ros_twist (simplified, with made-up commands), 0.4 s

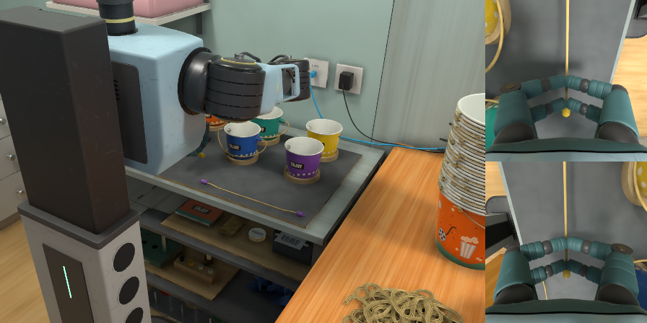R 374 98 47, 0 9 -100, 100 0 0, 0, tips 19 -4 110, 19 7 111, -19 7 110, -19 -7 110. L 375 311 47, 0 -9 -100, -100 0 0, 0, tips 19 4 110, 19 -7 111, -19 -7 110, -19 7 110. Base. Camera -578 -630 707, 75 44 -50, 51 -86 1

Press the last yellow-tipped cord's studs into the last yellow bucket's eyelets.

right_twist: {linear: {x: 0.000, y: 0.000, z: 0.000}, angular: {x: 0.00, y: 0.00, z: 0.00}}
right_gripper: {position: 0.000}
right_thumb: {thumb_x: 0.000, thumb_y: 0.000, thumb_z: 0.000}
right_index: {index_x: 0.000, index_y: -0.003, index_z: -0.003}
right_middle: {middle_x: 0.000, middle_y: 0.000, middle_z: 0.000}
right_ring: {ring_x: 0.000, ring_y: 0.003, ring_z: -0.002}
left_twist: {linear: {x: 0.000, y: 0.000, z: 0.001}, angular: {x: -0.01, y: -0.01, z: 0.01}}
left_gripper: {position: 0.000}
left_thumb: {thumb_x: 0.000, thumb_y: 0.000, thumb_z: 0.000}
left_index: {index_x: 0.000, index_y: 0.003, index_z: -0.002}
left_middle: {middle_x: 0.000, middle_y: 0.002, middle_z: -0.002}
left_ring: {ring_x: 0.000, ring_y: 0.000, ring_z: 0.000}
cmd_vel: {linear: {x: 0.000, y: 0.000}, angular: {z: 0.000}}
